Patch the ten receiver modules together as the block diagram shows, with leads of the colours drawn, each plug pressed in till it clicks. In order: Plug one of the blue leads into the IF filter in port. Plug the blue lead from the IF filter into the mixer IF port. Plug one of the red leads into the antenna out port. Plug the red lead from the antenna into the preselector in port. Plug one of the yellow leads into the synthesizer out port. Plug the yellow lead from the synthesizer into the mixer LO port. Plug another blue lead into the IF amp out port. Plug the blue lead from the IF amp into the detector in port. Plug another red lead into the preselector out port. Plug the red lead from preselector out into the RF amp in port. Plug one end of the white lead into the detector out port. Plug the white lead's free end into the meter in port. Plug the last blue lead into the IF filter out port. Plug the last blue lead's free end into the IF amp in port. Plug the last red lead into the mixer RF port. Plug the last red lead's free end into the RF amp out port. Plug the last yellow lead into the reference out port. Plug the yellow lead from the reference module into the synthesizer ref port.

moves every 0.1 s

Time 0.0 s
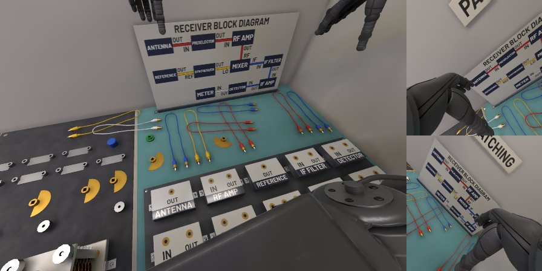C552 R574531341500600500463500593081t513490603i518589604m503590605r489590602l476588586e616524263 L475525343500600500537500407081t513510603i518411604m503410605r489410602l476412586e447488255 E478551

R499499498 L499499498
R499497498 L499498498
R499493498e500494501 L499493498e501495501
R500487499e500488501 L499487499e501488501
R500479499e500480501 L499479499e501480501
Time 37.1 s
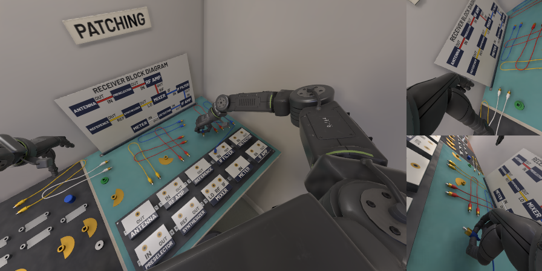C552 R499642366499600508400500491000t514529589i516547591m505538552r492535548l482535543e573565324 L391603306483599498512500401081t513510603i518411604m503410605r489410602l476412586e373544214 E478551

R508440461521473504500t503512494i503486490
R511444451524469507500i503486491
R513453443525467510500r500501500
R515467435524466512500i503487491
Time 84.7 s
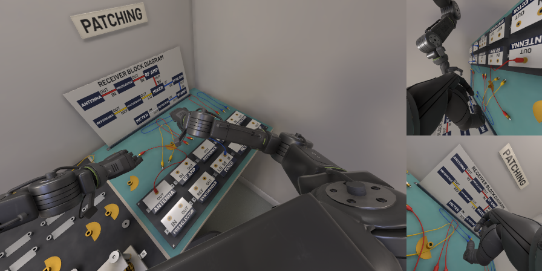C552 R474612350486593535438464570012t515522591i514557592m505537562r492534556l482532550e565600311 L438613307475576560411506456013t514478590i514443591m505463563r492467556l482468550e373555226 E478551

R419518483496492507500e434515499 L451481493486460490500
R422523485495493505500e436511497 L449486488488459489500
R429534487490494499500e435503497 L448489488494460488500
R436542491484495491500 L447490492500460488500
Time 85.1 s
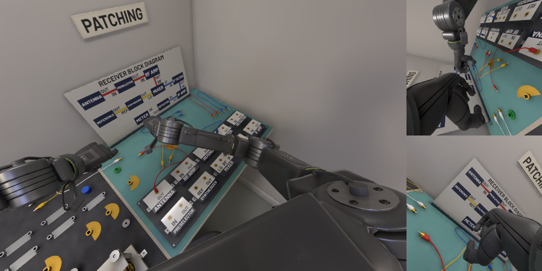C552 R444620345477594527434465566012t515522591i514557592m505537562r492534556l482532550e544603311 L420606305463588530445505417013t514478590i514443591m505463563r492467556l482468550e373552219 E478551

R448550494478496482500 L446490495501460487500
R460554496477497478500 L446490498498461485500
R475550497482498482500 L448491503493464483500
R486542497 L453491508490469482500
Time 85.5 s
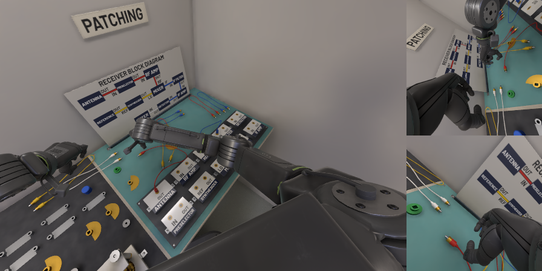C552 R430637343497600504427495569012t515522591i514557592m505537562r492534556l482532550e523599309 L402604303469594512487509401013t514478590i514443591m505463563r492467556l482468550e373552212 E478551

R495530498 L464493509491476485500e500491507
R500520499 L475494508494483489500
R502510499 L486496504
hold
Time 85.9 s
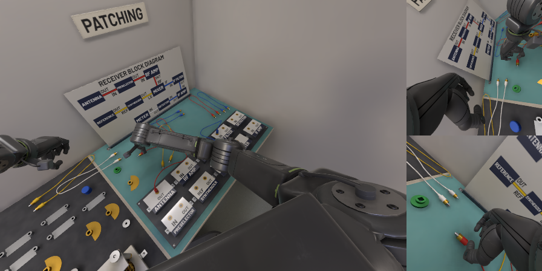C552 R428645342500600500427500568012t515522591i514557592m505537562r492534556l482532550e519600307 L392602305482598498511500401013t514478590i514443591m505463563r492467556l482468550e373550213 E478551

hold
L501499499
hold
L502499500500500500500
hold
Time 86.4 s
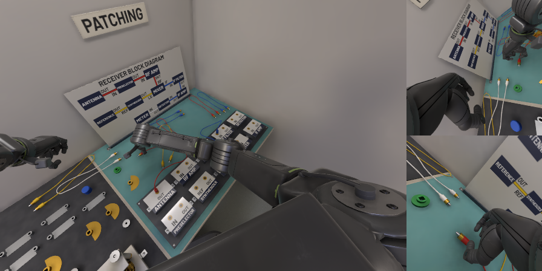C552 R428646342500600500427500568012t515522591i514557592m505537562r492534556l482532550e519600307 L391602306483598498511500401013t514478590i514443591m505463563r492467556l482468550e373550214 E478551

hold
R502504499
R502509500
R502512500
R502513500
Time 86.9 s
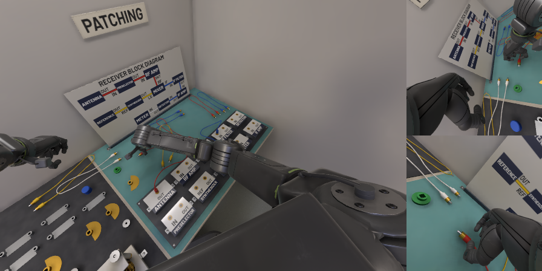C552 R428648342500600500427500568012t515522591i514557592m505537562r492534556l482532550e519601306 L391602306483598498511500401013t514478590i514443591m505463563r492467556l482468550e373550214 E478551

R502511499
R502510499
R502507499
R502505499
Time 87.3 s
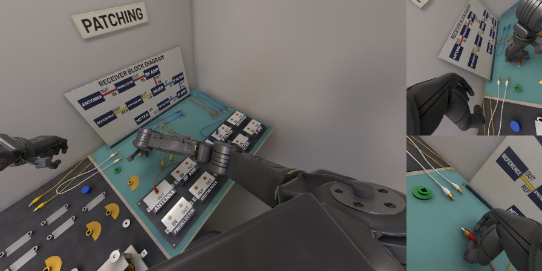C552 R429652342500600500427500568012t515522591i514557592m505537562r492534556l482532550e518601305 L391602306483598498511500401013t514478590i514443591m505463563r492467556l482468550e373550214 E478551

hold
hold
R501500500
Rt500505500i501495500
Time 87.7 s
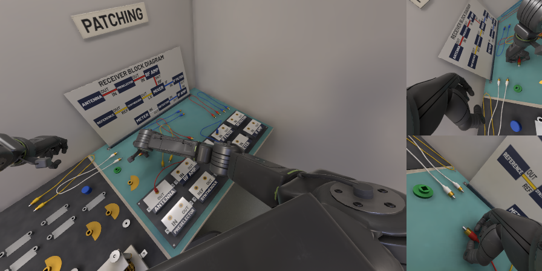C552 R429653342500600500427500568012t515522591i514557592m505537562r492534556l482532550e518602305 L391602306483598498511500401013t514478590i514443591m505463563r492467556l482468550e373550214 E478551

hold
Ri501495500
Ri500495500
Rt500501500i500495500
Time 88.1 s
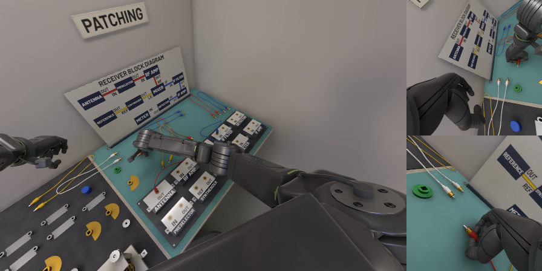C552 R429653342500600500427500568004t515527591i515550592m505537562r492534556l482532550e518602305 L391602306483598498511500401013t514478590i514443591m505463563r492467556l482468550e373550214 E478551

Rt500502500i500495500
Rt500499499i500499499
Rt501509494i502491494m500500499r500500498l500501499
Rt502519488i504482487m500500497l500500498
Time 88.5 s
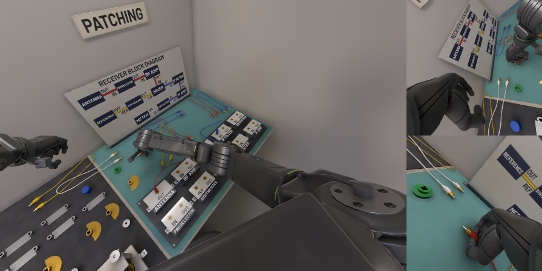C552 R429653342500600500427500568001t515528589i516547591m505537561r492534555l482533550e518602305 L391602306483598498511500401013t514478590i514443591m505463563r492467556l482468550e373550214 E478551

Rt504524483i506478482r500500497
Rt504523485i505479483m500500497l501500498
Rt504524485i505478483m500500497r500500498l501501498
Rt504523486r500500498
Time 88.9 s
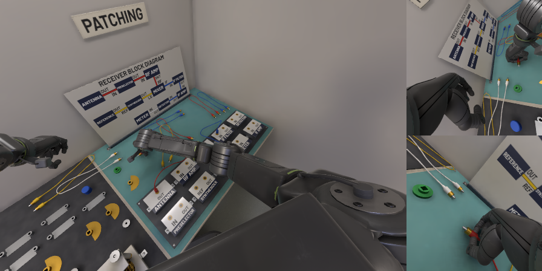C552 R429653342500600500427500568000t514530589i516547591m505537557r492534552l483533547e518602305 L391602306483598498511500401013t514478590i514443591m505463563r492467556l482468550e373550214 E478551

Ri505478482m500500497r500500498l500500498
hold
Rt505523485i505477481m500500498r500500498l500500498
R502498499t505521486i505479482m500500498r500500498
R502495499t504519489i504481485r500500498l500501498
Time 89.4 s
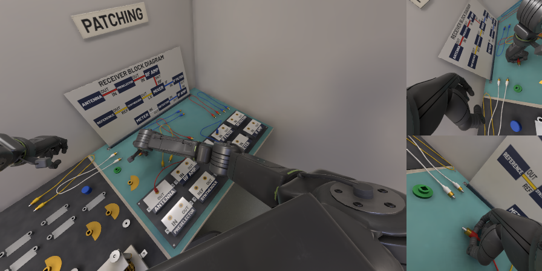C552 R429653342500600500427500568000t514530589i516547591m505537554r492534549l482533544e518602305 L391602306483598498511500401013t514478590i514443591m505463563r492467556l482468550e373550214 E478551

R502489499t504517490i504482487m500501498r500501498
R501476499500499501500t504515492i504484489
R501461499502498503500l500501499
R502442499508497510500t503514493i503485490r499501499e521495514
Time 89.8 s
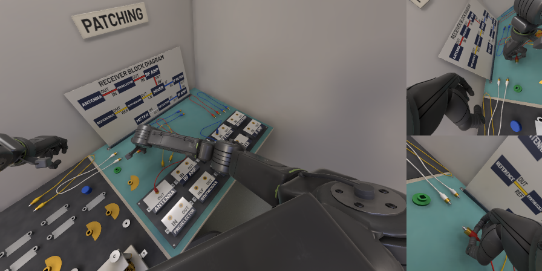C552 R429644342498600501426498568001t515529589i516547591m505538552r492535548l482535543e520601306 L391602306483598498511500401013t514478590i514443591m505463563r492467556l482468550e373550214 E478551

R504427498514497518500t502513493i503486490e531498515
R505414497518496523500t502513494i503486491r500501499e535498515 L502499499
R506406497518495523500r500501500e528493515
R504401498513495516500i503487491e514480519
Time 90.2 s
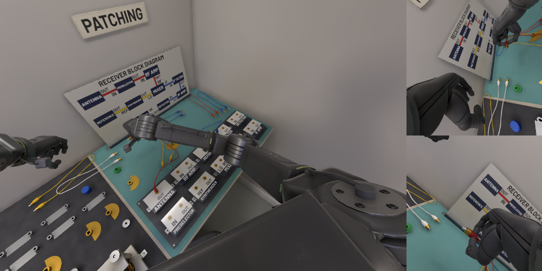C552 R429616342475595519427468561001t514529590i516546591m505538552r492536547l482535543e530600311 L391602306483598498511500401013t514478590i514443591m505463563r492467556l482468550e373550214 E478551

R503400498508494508500e503461527
R503408495505493502500e501443534
R506422490505490498500e504439532
R511447481507485494500e510452524
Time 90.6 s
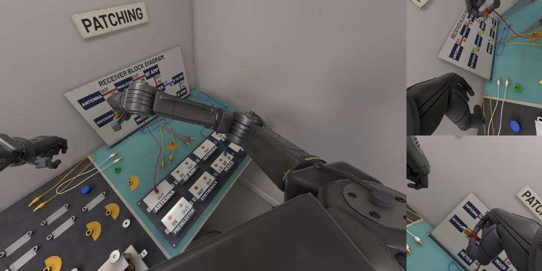C552 R430588341470593524423462552001t514528590i516546591m505538552r491536547l482535543e532585321 L391602306483599498511500401013t514478590i514443591m505463563r492467556l482468550e373550213 E478551

R517471471510480491500e515470515
R522498461513474488500e521488508
R525517453515470486500e525496505
R527530448516466484500e526499503
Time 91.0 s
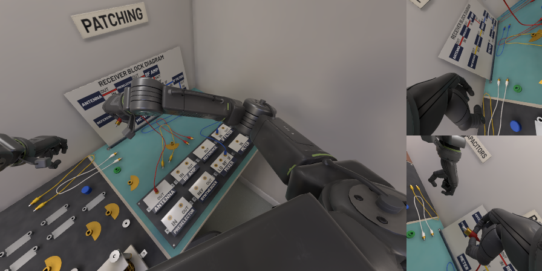C552 R436586328475592530408468522001t514528590i516546591m505538552r491536547l482535543e537577325 L391602306483598498511500401013t514478590i514443591m505463563r492467556l482468550e373550213 E478551

R528536446517464484500e524499502
R529538445517462485500e525502501
R530539445517461488500e525509498
R530539445519461493500
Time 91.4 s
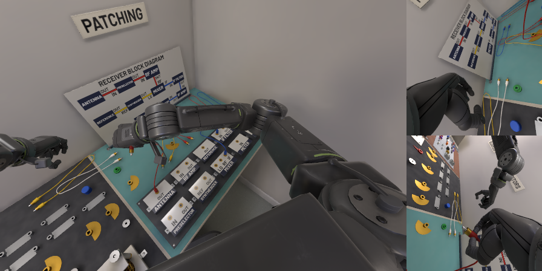C552 R445598311475589538404483477001t514528590i516546591m505538552r491536547l482535543e546578325 L391602306483598498511500401013t514478590i514443591m505463563r492467556l482468550e373550214 E478551

R531539445520461498500
R532539445520460503500
R532539445520460506500
R532540446519459509500
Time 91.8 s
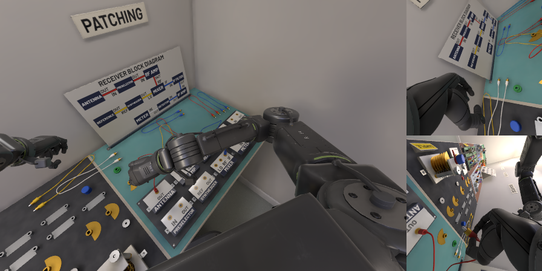C552 R454610294454578543425492435001t514528590i516546591m505538552r491536547l482535543e556583323 L391602306483598498511500401013t514478590i514443591m505463563r492467556l482468550e373550214 E478551

R531540448517460511500t503512494
R530541452515461512500
R527542457512465513500
R521540466509471511500
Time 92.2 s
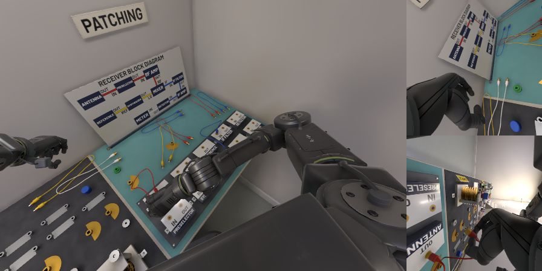C552 R462621280431565533455497411001t515528590i516546591m505538552r491536547l482535543e567585320 L391602306483598498511500401013t514478590i514443591m505463563r492467556l482468550e372550214 E478551

R516536475506479509500
R510528485503487505500
R506519492502493503500
R502511496
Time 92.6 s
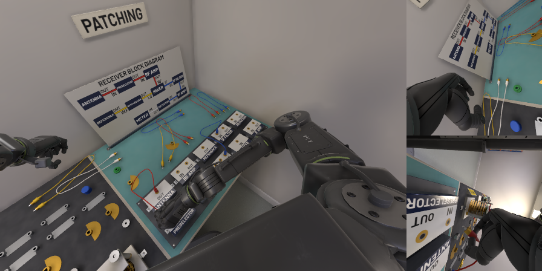C552 R465632274421557522473500404001t516528590i516546591m505538552r491536547l482535543e568585320 L391602306483598498511500401013t514478590i514443591m505463563r492467556l482468550e373550214 E478551

hold
R501502498
hold
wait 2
R498507500
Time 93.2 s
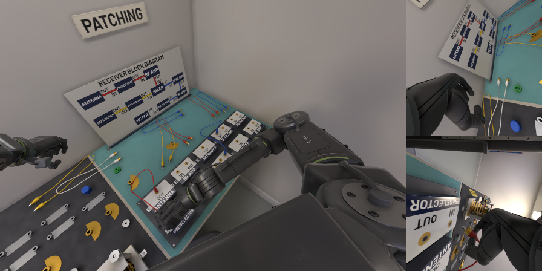C552 R465633273421557521474500403001t516528590i516546591m505538552r491536547l482535543e568585320 L391602306483598498511500401013t514478590i514443591m505463563r492467556l482468550e373550214 E478551

R495514501500500499500
R496517501
R499514500
R502510499
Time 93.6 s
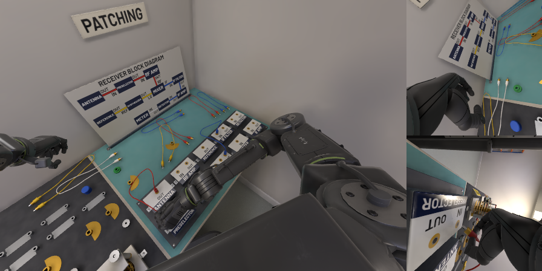C552 R464638274421558521474500403001t516528590i516546591m505538552r491536547l482535543e566587319 L391602306483598498511500401013t514478590i514443591m505463563r492467556l482468550e373550214 E478551

R503508499
R503506499
R503504500
R503503500
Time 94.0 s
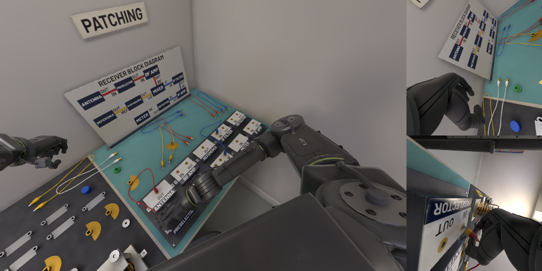C552 R464640274421558521474500403001t515528590i516546591m505538552r491536547l482535543e566588319 L391602306483598498511500401013t514478590i514443591m505463563r492467556l482468550e373550214 E478551

R503502501
R504501500
R507500499
R509500498
